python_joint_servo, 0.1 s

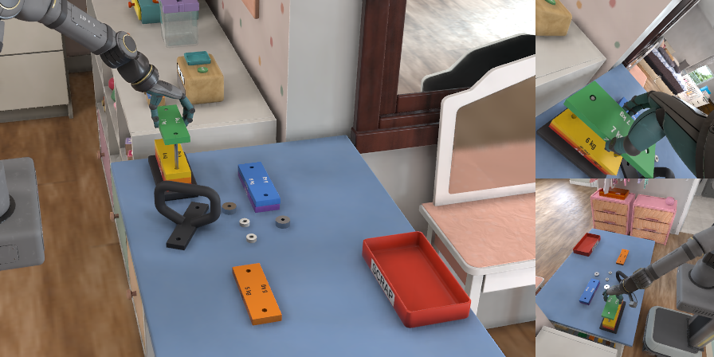R joints -64 32 -30 104 -25 21 64, 480 272 152, 0 0 -100, 100 -1 0, 49, tips 13 9 105, 21 71 105, 6 71 105. Torso joints 554. Base. Camera 202 -1485 1081, 24 82 -52, 96 -27 2
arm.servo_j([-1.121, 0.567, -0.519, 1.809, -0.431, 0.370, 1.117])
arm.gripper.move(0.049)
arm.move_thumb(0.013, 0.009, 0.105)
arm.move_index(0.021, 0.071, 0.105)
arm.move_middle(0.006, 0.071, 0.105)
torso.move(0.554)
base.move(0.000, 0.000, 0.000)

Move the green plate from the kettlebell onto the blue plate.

arm.servo_j([-1.119, 0.552, -0.517, 1.811, -0.434, 0.381, 1.113])
arm.gripper.move(0.034)
arm.move_thumb(0.018, 0.059, 0.083)
arm.move_index(0.018, 0.044, 0.099)
arm.move_middle(0.005, 0.045, 0.097)
